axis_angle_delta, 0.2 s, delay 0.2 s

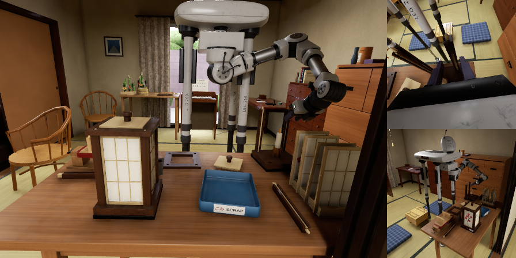R 366 306 201, -80 -11 -59, -14 99 0, 38. Base. Camera 1226 -129 386, -96 1 -27, 1 100 3

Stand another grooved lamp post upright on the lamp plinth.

position: 2.4 -3.4 0.3; rotation: -0.07 -0.40 -0.91 21.4
